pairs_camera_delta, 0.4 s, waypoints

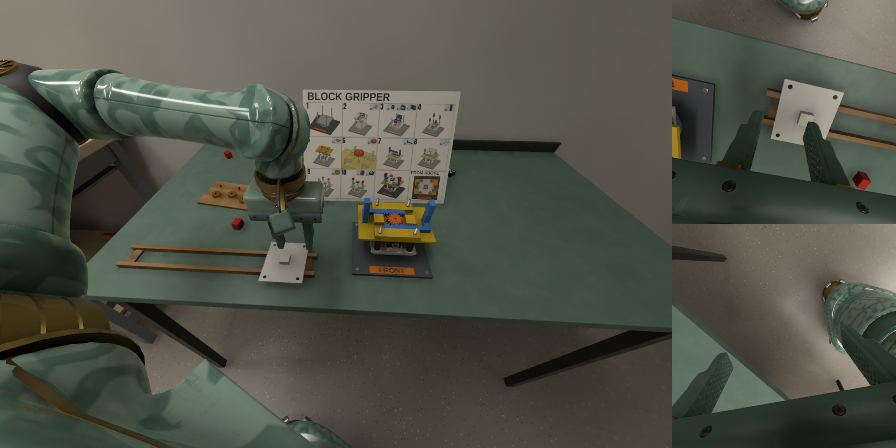R 438 179 172, 0 69 72, -52 62 -59, 110. L -76 32 414, 1 70 71, -100 -4 5, 42. Base. Head 29 46. Camera 446, 0 -70 -72

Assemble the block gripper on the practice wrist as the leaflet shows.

R: position x=+0 y=+0 z=+0 rotation rx=-0.2 ry=+0.3 rz=-0.4 | L: position x=-40 y=+4 z=+50 rotation rx=+0.4 ry=-0.3 rz=+0.2 | base forward=+0 left=+0 turn_left=+0.0 | head pan=-0.1 tilt=+0.1
